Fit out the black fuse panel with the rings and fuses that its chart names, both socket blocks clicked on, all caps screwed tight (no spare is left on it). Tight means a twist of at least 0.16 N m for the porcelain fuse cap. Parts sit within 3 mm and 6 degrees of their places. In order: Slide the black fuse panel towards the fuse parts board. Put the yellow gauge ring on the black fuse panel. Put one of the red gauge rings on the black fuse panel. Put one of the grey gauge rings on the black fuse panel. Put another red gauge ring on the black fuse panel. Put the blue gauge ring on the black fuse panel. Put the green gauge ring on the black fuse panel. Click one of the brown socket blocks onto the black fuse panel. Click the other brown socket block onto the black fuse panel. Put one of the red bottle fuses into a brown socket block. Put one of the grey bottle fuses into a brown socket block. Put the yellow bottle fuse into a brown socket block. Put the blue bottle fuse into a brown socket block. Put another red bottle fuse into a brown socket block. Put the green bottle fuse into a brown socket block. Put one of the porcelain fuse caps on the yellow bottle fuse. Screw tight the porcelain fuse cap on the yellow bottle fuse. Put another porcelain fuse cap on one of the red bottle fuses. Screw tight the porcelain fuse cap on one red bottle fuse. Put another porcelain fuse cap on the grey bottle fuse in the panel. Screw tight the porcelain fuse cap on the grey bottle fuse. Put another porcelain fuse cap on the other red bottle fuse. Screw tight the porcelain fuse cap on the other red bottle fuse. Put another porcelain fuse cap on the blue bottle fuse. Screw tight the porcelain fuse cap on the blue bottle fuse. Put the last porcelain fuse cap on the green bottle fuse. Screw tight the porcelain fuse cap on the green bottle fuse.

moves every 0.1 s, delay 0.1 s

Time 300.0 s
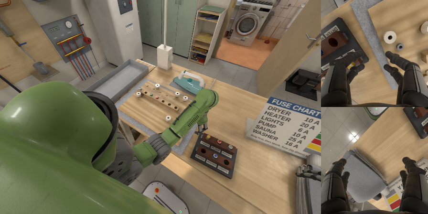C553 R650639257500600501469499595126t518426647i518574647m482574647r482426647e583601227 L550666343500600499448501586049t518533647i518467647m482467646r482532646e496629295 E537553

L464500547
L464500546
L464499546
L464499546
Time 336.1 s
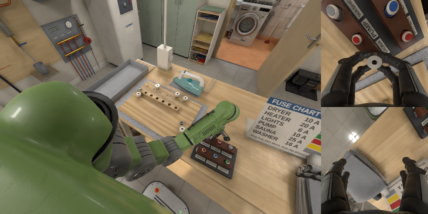C553 R650639257500600501469499595126t518426647i518574647m482574647r482426647e583601227 L573674330500600500404500472012t519514646i518486646m482486645r482513646e508631293 E537553

L498498500500558499500t499490496i500516493m500514494r500484493
L498498500500558499500
L499499499500558500500
L499499499500558500500
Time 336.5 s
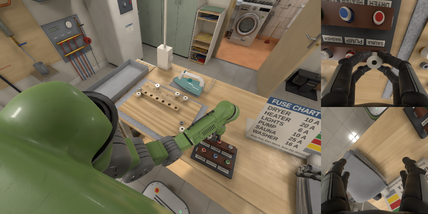C553 R649639257500600500469499595126t518426647i518574647m482574647r482426647e583601227 L573674330500600500414500551011t519513645i518486646m482486645r482513645e508630292 E537553

L498498500500558500500t500491496i500515494m500513495r500485494
L498498500500558500500
L498499500500558499500m500513495
L498499499500558499500i500514494r500486494
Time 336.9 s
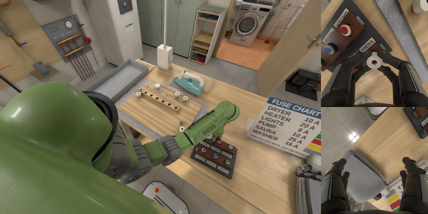C553 R649639257500600500469499595126t518426647i518574647m482574647r482426647e583601227 L573674330499600500479500598012t519513645i518486646m482486645r482513646e508628292 E537553

L498498500500558499500t499492497m500512495
L498499500501558500500
L498499500501558500500
L498499500500558500500
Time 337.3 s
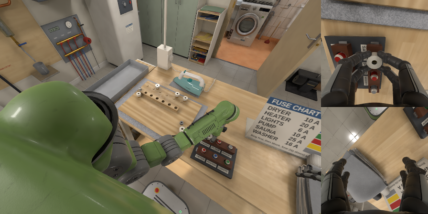C553 R649639257500600501469499595126t518426647i518574647m482574647r482426647e583601227 L573674330500600500549500587012t519513645i518486646m482486645r482513646e507627292 E537553

L498499500500558500500
L498499500500558499500
L498499500500558499500
L498499500500558500500i500513495m500511496r500487495
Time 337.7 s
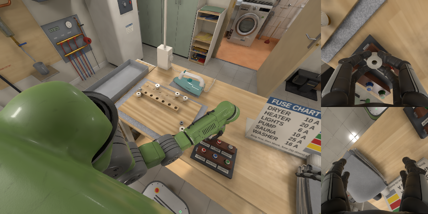C553 R649639257500600501469499595126t518426647i518574647m482574647r482426647e583601227 L573674330500600500599500513012t519513646i518486646m482486645r482513646e507625292 E537553

L498499500500558500500
L498499500500558500500
L498499500500558499500t499492497
L499499500500558499500
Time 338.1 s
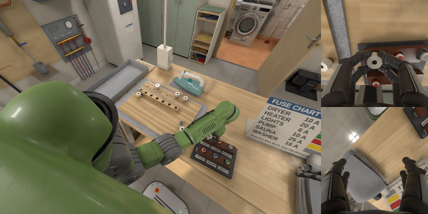C553 R649639257500600501469499595126t518426647i518574647m482574647r482426647e583601227 L573674330500600500577500436012t519514646i518486646m482486645r482513646e506622292 E537553

L499499500500554500500t499493497i500512495m500510496r500488495
L499499500500535500500
L499498500500514500500
Lt500494498i500510496m500508497r500490496
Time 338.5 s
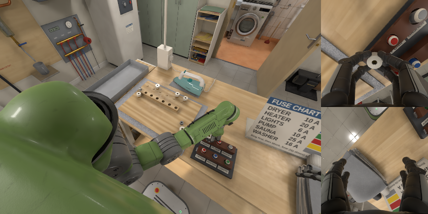C553 R650639257500600501469499595126t518426647i518574647m482574647r482426647e583601227 L573674330500600500518500402012t519514646i518486646m482486645r482513646e506620291 E537553

Lt500496498i500508497m500506498r500492497
hold
Lt499499499i500503498m500502499r500496498
Lt499505500i500496500m500495500r500504500
Lt499509501i500491501m500490501r500509501
Lt500509501i500490501m500490501r500510501
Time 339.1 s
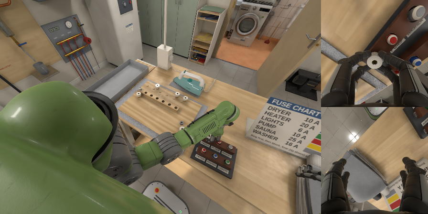C553 R650639257500600501469499595126t518426647i518574647m482574647r482426647e583601227 L573674330500600500516500401016t519516646i518484646m482485646r482515646e506619291 E537553

L498498499m500492501r500509501
L498499499500496500500t500502500i500497500m500497500r500504500
L498500500500478500500r500501500
L498500500500457500500
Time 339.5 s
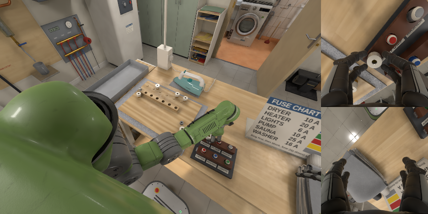C553 R650639257500600501469499595126t518426647i518574647m482574647r482426647e583602227 L573674330500600500518500402033t519525647i518475647m482475647r482525647e506619291 E537553

L498499500500445500500
L499499500500442500500
L499500500500442500500
L498500500500442500500
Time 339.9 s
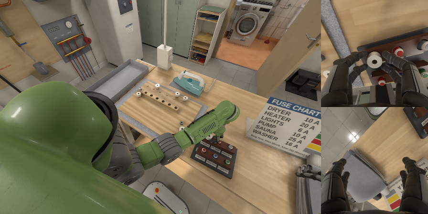C553 R650639257500600501469499595126t518426647i518574647m482574647r482426647e583602227 L573674330500600500577500436033t518525647i518475646m482475646r482525647e507622292 E537553

L498499500500443500500
L499499499500442500500
L499499499500442500500
L499499500500442500500
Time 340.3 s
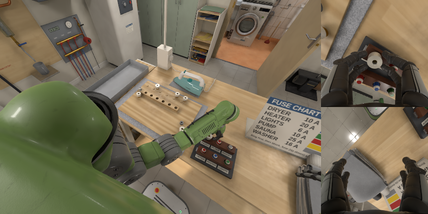C553 R650639257500600501469499595126t518426647i518574647m482574647r482426647e583602227 L573674330500600500599500512033t518525647i518475646m482475646r482525647e507624292 E537553

L498500500500443500500
L498500500500442500500
L499499499500442500500
L499499500500442501500
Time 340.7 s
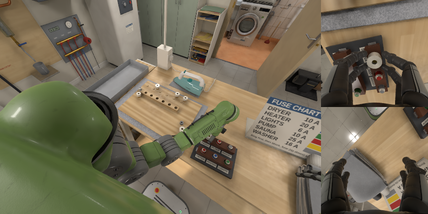C553 R650639257500600501469499595126t518426647i518574647m482574647r482426647e583602227 L573674330500600500559500581033t518525647i518475646m482475646r482525647e507627292 E537553

L499499500500442500500
L498499500500443500500
L498499499500443500500
L499499500500442500500
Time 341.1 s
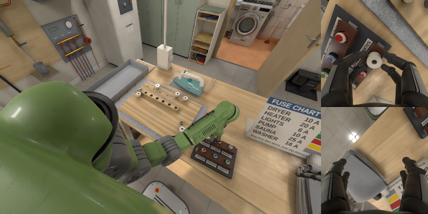C553 R650639257500600501469499595126t518426647i518574647m482574647r482426647e583602227 L573674330500600500481500598033t518525647i518475646m482475646r482525647e507629292 E537553

L499500500500442500500
L499499500499442500500
L498499500500442500500
L498499500500442500500
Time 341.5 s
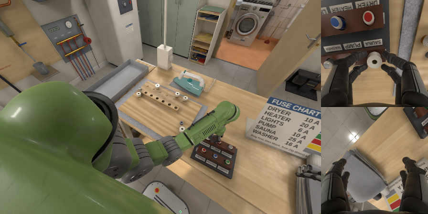C553 R650639257500600501469499595126t518426647i518574647m482574647r482426647e583602227 L573674330500600500415500553033t518525647i518475646m482475646r482525647e508630292 E537553

L498500499500442500500
L499499500500442500500
L499499500500443500500
L499499500500443500500
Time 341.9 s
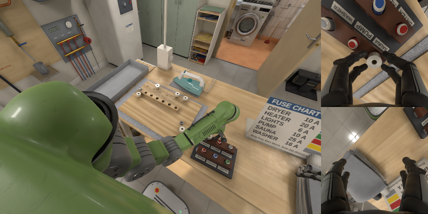C553 R650639257500600501469499595126t518426647i518574647m482574647r482426647e583602227 L573674330499600500403499474033t518525647i518475646m482475646r482525647e508631293 E537553

L498500500500442500500
L498499500500446500500
L498499499500465500500
hold
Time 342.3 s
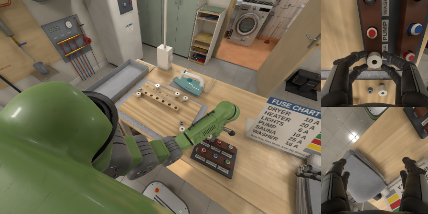C553 R650639257500600501469499595126t518426647i518574647m482574647r482426647e583602227 L573674330499600500444499417033t518525647i518475646m482475646r482525647e509632293 E537553

hold
hold
hold
L499500500t500497500i500503500m500502500r500497500
L499501500501500499500t500492500i500508500m500508500r500494500
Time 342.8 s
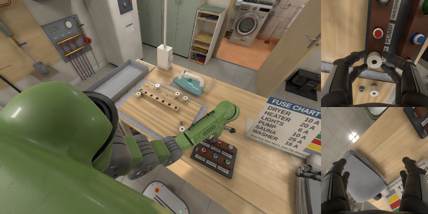C553 R650639257500600501469499595126t518426647i518574647m482574647r482426647e583601227 L573674330500600500462499407033t518524647i518475646m482475646r482525647e509632293 E537553

L498500500t500495500i500510500m500510500
Lt500495500i500505500m500505500r500494500
Lt500496500i500504500m500504500r500494500
Lt500497499i500504498m500504498r500495498
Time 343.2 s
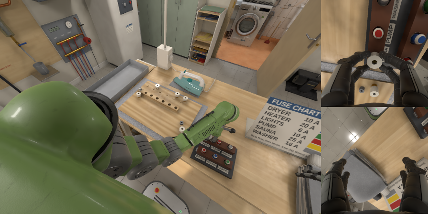C553 R650639257500600501469499595126t518426647i518574647m482574647r482426647e583601227 L573674330500600500462501407019t518518647i518483647m482483647r482518647e508633292 E537553

Lt500495497i500510496m500509496r500492496
L499499500500503500500t500495497m500509496
L499499500500522500500t500493498i500511496m500510497r500492497
L499499500500544500500t500492497i500512495m500511496r500491496
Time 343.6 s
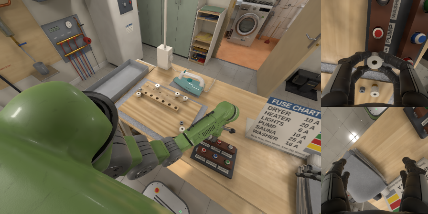C553 R650639257500600500469499595126t518426647i518574647m482574647r482426647e583601227 L573674330500600500459500409015t519516645i518485646m482485645r482515645e508633292 E537553

L498499500500556500500i500512495m500511496r500489496
L498499500500557500500t500491496i500514494m500512495r500487495
L498499500500558500500t499490496i500515494m500514494r500486495
L498498500500558500500t499489496i500517493m500516493r500485494
